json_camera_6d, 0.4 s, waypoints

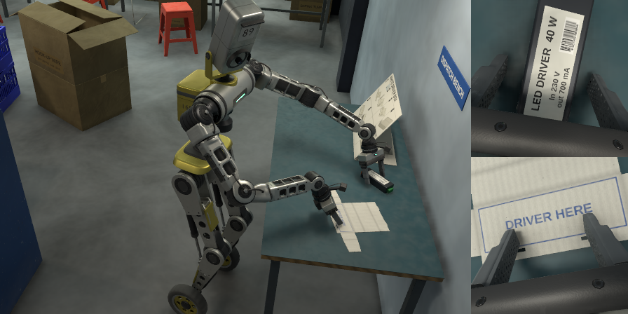R 394 225 1855, 52 66 54, 10 58 -81, 70. L 603 91 2054, 23 95 21, -81 30 -50, 86. Base. Camera 1257, 5 -81 -58
{"right": {"position": [0.394, 0.225, 1.855], "rotation": [0.848, -0.476, -0.234, 0.105, 0.583, -0.806], "gripper": 0.070}, "left": {"position": [0.603, 0.091, 2.054], "rotation": [0.537, 0.056, -0.842, -0.812, 0.304, -0.498], "gripper": 0.086}, "base": [0.000, 0.000, 0.000]}

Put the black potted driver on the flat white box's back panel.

{"right": {"position": [0.394, 0.227, 1.856], "rotation": [0.849, -0.472, -0.237, 0.102, 0.586, -0.804], "gripper": 0.070}, "left": {"position": [0.604, 0.091, 2.055], "rotation": [0.537, 0.056, -0.841, -0.811, 0.306, -0.498], "gripper": 0.046}, "base": [0.000, 0.000, 0.001]}
